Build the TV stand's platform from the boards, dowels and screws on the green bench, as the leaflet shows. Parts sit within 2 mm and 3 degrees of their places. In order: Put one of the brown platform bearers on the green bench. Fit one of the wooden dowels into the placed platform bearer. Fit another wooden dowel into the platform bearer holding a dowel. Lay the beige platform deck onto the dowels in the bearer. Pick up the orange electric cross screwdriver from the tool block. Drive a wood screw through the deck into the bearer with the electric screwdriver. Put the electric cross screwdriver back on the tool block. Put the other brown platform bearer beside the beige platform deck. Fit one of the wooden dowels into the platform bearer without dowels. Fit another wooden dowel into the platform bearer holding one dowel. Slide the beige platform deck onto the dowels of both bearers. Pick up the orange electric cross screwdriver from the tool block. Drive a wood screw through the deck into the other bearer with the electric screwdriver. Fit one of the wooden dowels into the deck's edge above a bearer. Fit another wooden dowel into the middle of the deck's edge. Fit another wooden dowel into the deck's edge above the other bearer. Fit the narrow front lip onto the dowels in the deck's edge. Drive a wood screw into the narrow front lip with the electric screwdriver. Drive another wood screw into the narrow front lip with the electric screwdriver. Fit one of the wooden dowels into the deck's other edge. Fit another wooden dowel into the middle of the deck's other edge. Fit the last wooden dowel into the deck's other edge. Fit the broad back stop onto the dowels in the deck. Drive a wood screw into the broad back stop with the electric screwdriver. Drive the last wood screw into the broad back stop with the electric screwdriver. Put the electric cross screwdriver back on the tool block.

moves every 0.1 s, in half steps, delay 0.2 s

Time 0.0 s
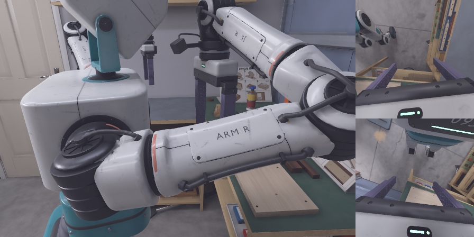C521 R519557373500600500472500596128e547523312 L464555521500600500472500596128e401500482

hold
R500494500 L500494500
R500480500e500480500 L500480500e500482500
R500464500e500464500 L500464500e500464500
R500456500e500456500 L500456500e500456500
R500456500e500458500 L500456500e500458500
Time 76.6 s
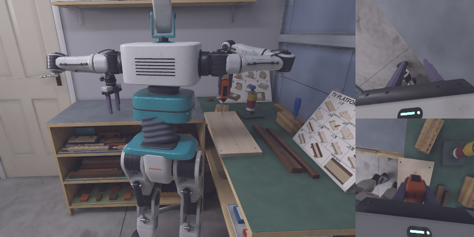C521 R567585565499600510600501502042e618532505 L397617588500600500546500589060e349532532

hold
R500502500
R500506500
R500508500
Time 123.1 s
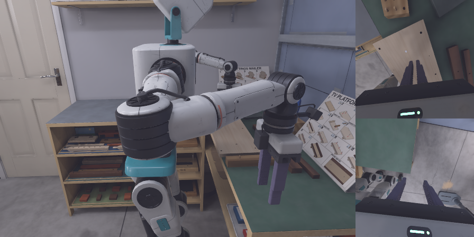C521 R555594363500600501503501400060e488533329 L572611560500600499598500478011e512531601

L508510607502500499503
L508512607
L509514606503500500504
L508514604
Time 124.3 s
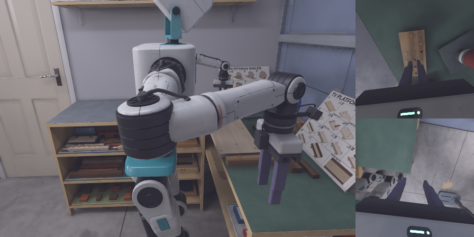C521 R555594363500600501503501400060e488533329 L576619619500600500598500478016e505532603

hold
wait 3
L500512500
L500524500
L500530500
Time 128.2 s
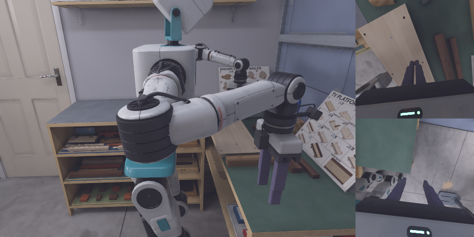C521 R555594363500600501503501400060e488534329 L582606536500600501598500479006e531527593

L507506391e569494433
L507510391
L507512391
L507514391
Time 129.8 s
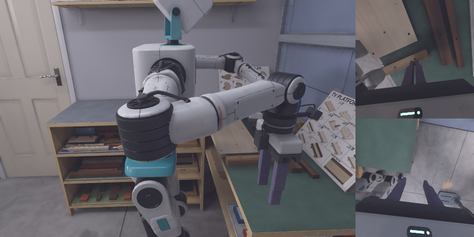C521 R555594363500600501503501400060e488533329 L587618457500600500598500478006e567535528

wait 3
L501510504
L502520509
L502520506
L501516502
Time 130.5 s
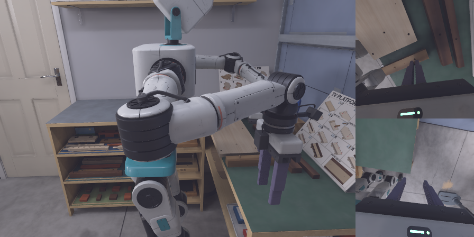C521 R555594363500600501503501400060e488533329 L587618457500600500598500478006e567536528

L500514500
L500512500
L500508500
L500508500
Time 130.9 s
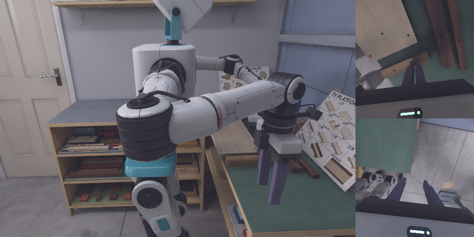C521 R555594363500600501503501400060e488533329 L587622458500600500598500479006e567538528

hold
hold
hold
L500510500
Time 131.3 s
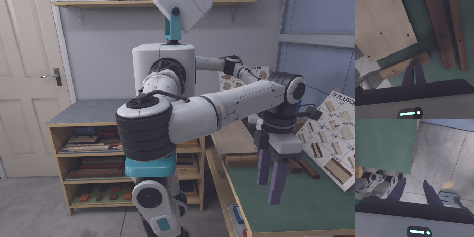C521 R555594363500600501503501400060e488533329 L587623458500600500598500479006e567539528

L500516500
L500518500e500500494
L500520500e500502494
L500520500
hold
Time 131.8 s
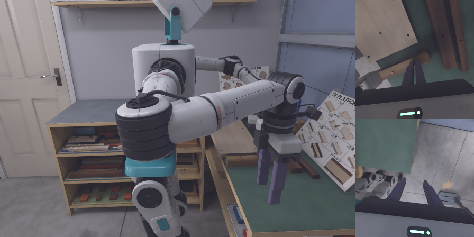C521 R555594363501600501503501400060e488533329 L587624458500600500598500479006e567538528

L500510500
L500504500500500500510
L500502500500500500508
hold
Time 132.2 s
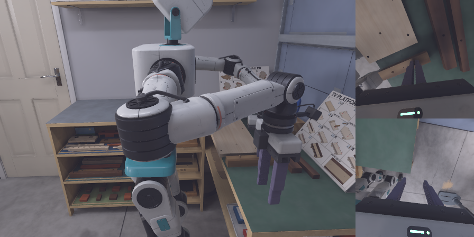C521 R555594363501600501503501400060e488534329 L587625458500600500598500478006e567538528

hold
hold
hold
L500498500
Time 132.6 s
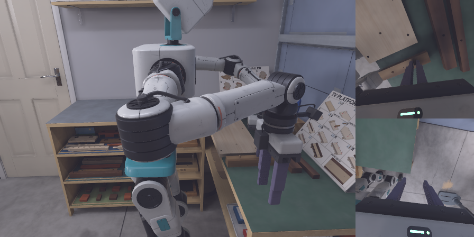C521 R555594363500600501503501400060e488534329 L587625458500600500598500478014e567539528

L500488500
L500478500
L500482500
L500492500
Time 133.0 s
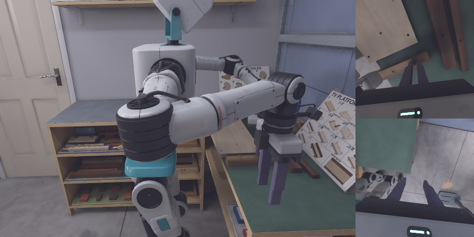C521 R555594363500600501503501400060e488534329 L587623458500600500598500478014e567538528

L500498500
hold
L500500500500500500486
hold
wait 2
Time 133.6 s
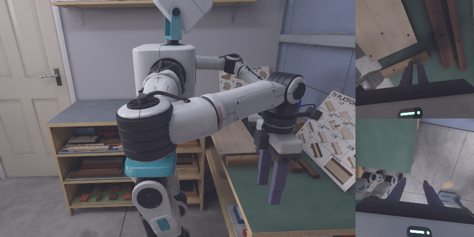C521 R555594363500600501503501400060e488534329 L587621458500600500598500478014e567537528

hold
hold
hold
L498508501
L498516501
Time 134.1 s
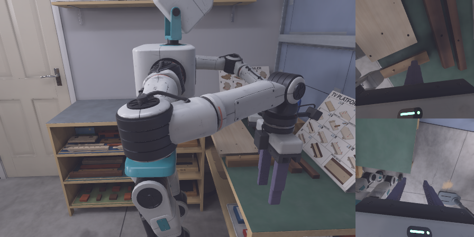C521 R555594363500600501503501400060e488534329 L587621458500600500598500478000e567537528

L500520500
L500524500
L500530500
L500532500
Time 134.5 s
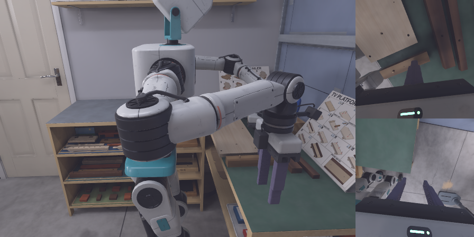C521 R555594363501600501503501400060e488533329 L587623458501600500598499479000e567538528

L500532500
hold
L500532500
hold
hold
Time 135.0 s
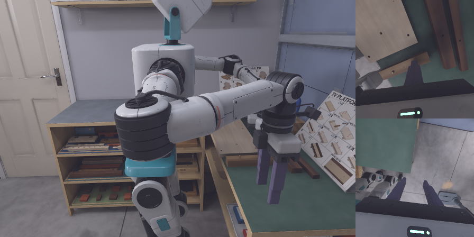C521 R554594363501600501503500400060e488533329 L587623458501600500598499478000e567538528

R505504512500496500500 L500514500
R508508528500488500503 L498496504500500503510
R511510546498480501500 L496476530500498503507
R509510563500474500504 L491460560500496500512e496466566
R510512576500470500500 L487458583499496498500e492464583
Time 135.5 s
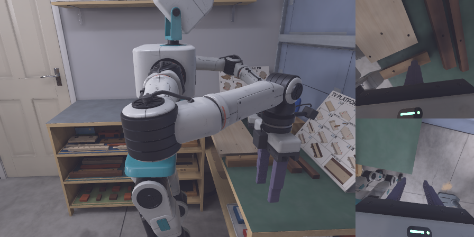C521 R556595367500600500509500400060e489533329 L587623459499600500598501479000e567538529

R514514580500468500500 L484466595500494500518e484472595
R514516580500466500500 L484474601501494502500e476478595
R512512582502466499503 L485474602501494502519
R512510582502466499500 L484478604501494502500
